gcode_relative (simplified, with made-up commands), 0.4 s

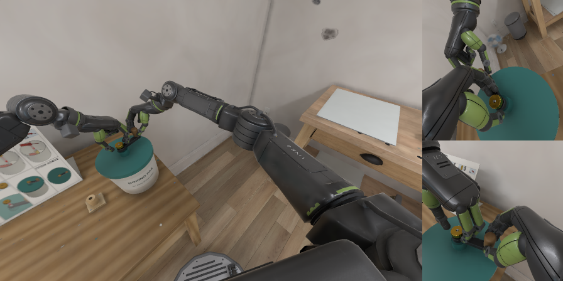R 591 157 233, -30 45 -84, 68 72 14, 15, tips 15 32 124, 24 62 125, 6 61 124, -10 43 56, -22 41 51. L 537 213 230, 0 0 -100, -64 77 0, 35, tips 16 -22 124, 24 -72 125, 7 -72 125, -10 -40 65, -22 -39 58. Base. Camera 103 -18 620, 68 -18 -72, -25 -97 0

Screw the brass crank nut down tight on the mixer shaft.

T1 G91 G1 X0.0 Y0.0 Z0.0 A0.0 B0.0 C0.0 S0.0
T2 G91 G1 X-0.6 Y-2.0 Z-0.9 A-0.1 B0.1 C38.0 S35.6
T2 M100 (ring) 0.1 -0.3 1.2
